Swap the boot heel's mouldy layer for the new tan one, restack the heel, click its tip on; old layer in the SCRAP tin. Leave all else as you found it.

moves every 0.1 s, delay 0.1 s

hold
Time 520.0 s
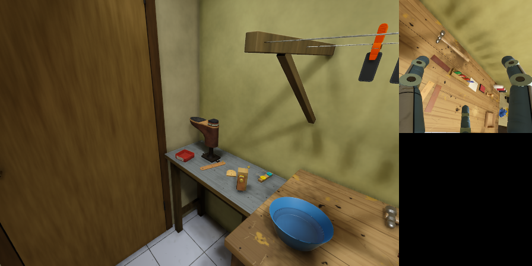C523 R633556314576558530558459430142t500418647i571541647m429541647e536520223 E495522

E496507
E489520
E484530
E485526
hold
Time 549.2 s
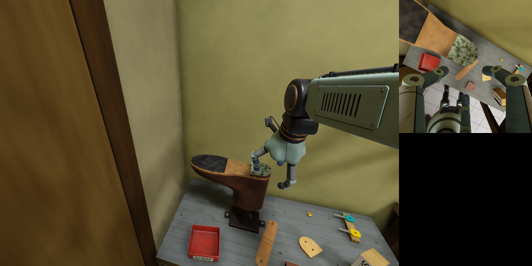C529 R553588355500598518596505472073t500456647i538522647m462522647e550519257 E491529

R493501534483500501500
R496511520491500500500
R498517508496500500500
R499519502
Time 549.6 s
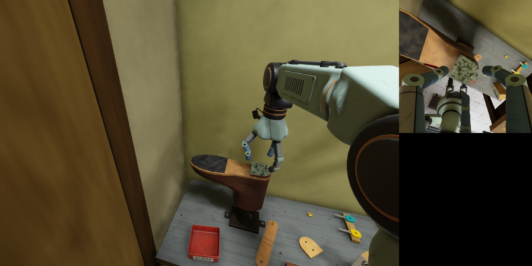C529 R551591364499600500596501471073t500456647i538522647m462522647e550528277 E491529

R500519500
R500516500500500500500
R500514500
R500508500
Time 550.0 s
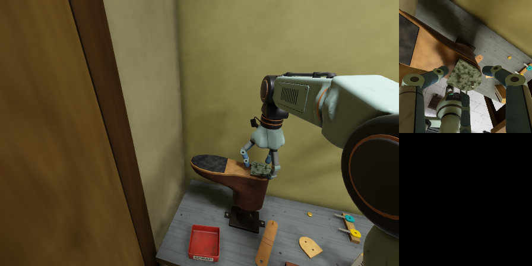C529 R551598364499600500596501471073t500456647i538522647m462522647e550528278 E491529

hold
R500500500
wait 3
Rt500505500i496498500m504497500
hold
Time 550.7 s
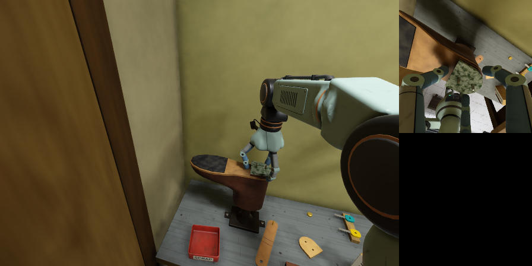C529 R551599364499600500596501471069t500458647i537521647m463521647e550528278 E491529

Rt500506500i496498500m504497500
Rt500506500i496497500m504498500
Rt500506500i496497500m505498500
Rt500506500i495497500m505498500
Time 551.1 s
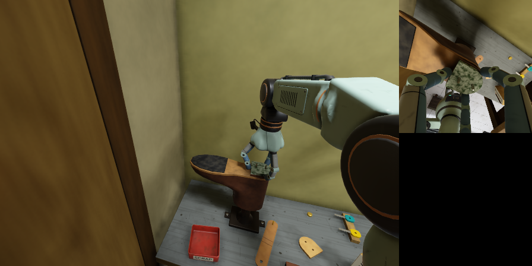C529 R551599364499600500596501471060t500463647i534520647m467519647e550528278 E491529

Rt500500499i500500499m504497500
Rt500503499i498499499m502499499
Rt500507498i493496498m506496498
Rt500511497i488493497m510495497
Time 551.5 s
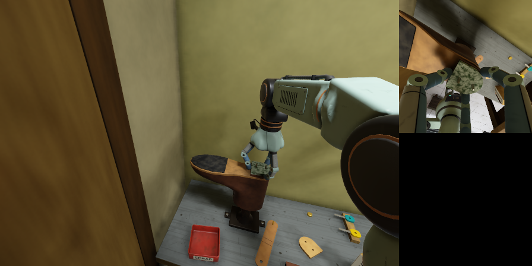C529 R551599364499600500596501471058t500464647i534520646m469518646e550528278 E491529

Rt500511497i487492497m511494497
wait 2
R501493500
R500486500
R499481497501500500500
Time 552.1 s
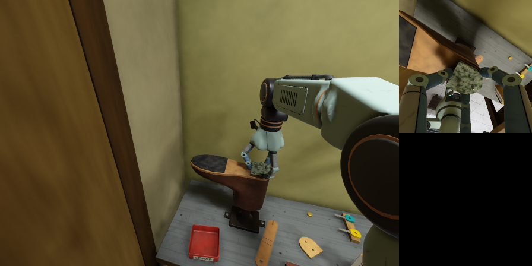C529 R551597364499600500596501471056t500465646i533519646m469518646e550528277 E491529

R497479494503499500500
R491485485509495501500
R485492476516491501500
R479500468523485501500
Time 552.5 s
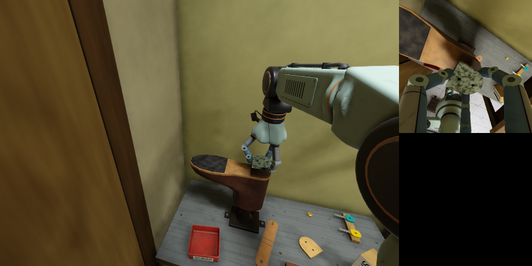C529 R548590360498599510597504476056t500465646i533519647m469518646e549521263 E491529

R476508466527480501500
R473518469528477500500
R473526474526476499500
R474533479519476497500
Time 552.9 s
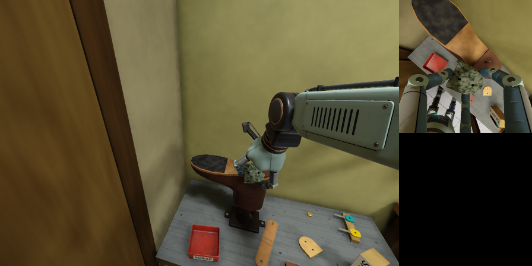C529 R537595348489588546599507509056t500465646i533519647m469518646e551516234 E491529

R474538483511475494500
R474542490502473491500
R474545494495470488500
R475547496491468487500
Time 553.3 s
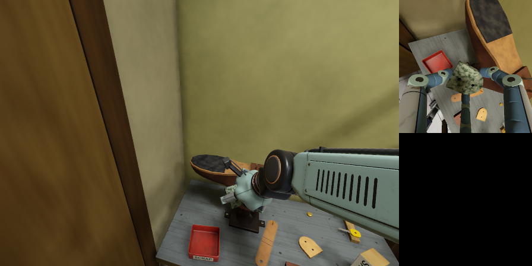C529 R525611342479584551588494547056t500465646i533519647m469518646e551516238 E491529

R476547498489468487500
R476548499491467488500
R477547500494467490500
R479545499499467492500
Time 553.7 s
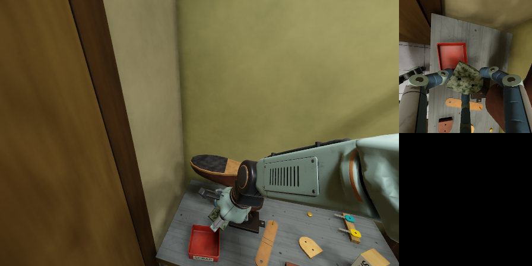C529 R515632340477593528554488583056t500465646i533519647m469518646e546521260 E491529

R482540499503471495500
R487530498505478497500
R492519499505486499500
R497508499503493500500
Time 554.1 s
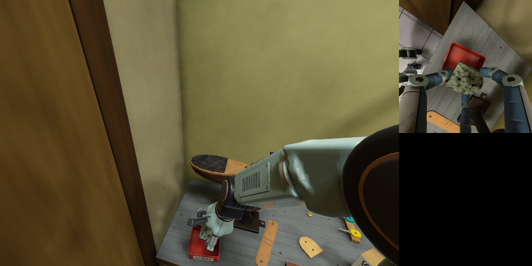C529 R508648340475594522518482597056t500465646i533519647m469518646e542525271 E491529

R499502499
hold
hold
hold
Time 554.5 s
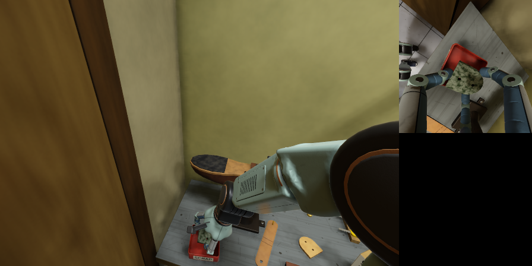C529 R507649340474594523514480597056t500465646i533519647m469518646e542525271 E491529

R496502504
R491506508
R490513509
R491517508
R495517505
